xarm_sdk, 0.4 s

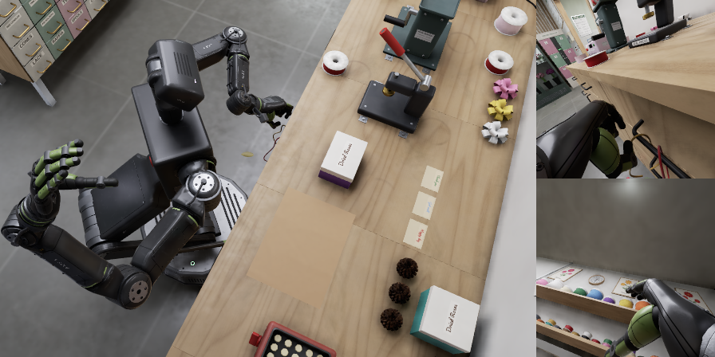R -138 -317 1427, 97 -16 19, -17 11 98, 96, tips 15 -12 123, 21 106 124, 4 106 125, -13 107 122, -28 104 102. L 397 47 789, 30 -24 -93, -92 -34 -21, 12, tips 18 -28 107, 17 -66 108, 6 -44 74, -10 -40 66, -22 -39 59. Camera -4 -720 2062, 19 40 -90, 93 -35 4
right.set_servo_cartesian([-137.8, -316.7, 1427.0, 79.2, 4.8, 79.5])
right.set_gripper_position(850)
right.move_thumb(14.9, -12.0, 123.1)
right.move_index(21.1, 105.7, 124.2)
right.move_middle(3.9, 106.3, 125.3)
right.move_ring(-12.5, 106.7, 121.6)
right.move_little(-28.1, 104.4, 102.2)
left.set_servo_cartesian([397.2, 46.6, 789.4, -167.4, -18.4, -73.9])
left.set_gripper_position(102)
left.move_thumb(17.8, -28.2, 106.8)
left.move_index(17.5, -65.8, 107.9)
left.move_middle(6.5, -43.6, 74.0)
left.move_ring(-9.8, -40.3, 66.2)
left.move_little(-21.6, -38.9, 59.1)

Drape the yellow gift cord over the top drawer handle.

right.set_servo_cartesian([-138.1, -316.5, 1426.9, 79.2, 4.8, 79.5])
left.set_servo_cartesian([395.1, 55.9, 806.3, -167.5, -18.4, -73.9])
left.set_gripper_position(104)
left.move_thumb(17.7, -28.0, 106.8)
left.move_index(17.4, -65.2, 107.8)
left.move_middle(6.5, -43.6, 73.9)
left.move_ring(-9.8, -40.4, 66.4)
left.move_little(-21.0, -38.9, 58.9)
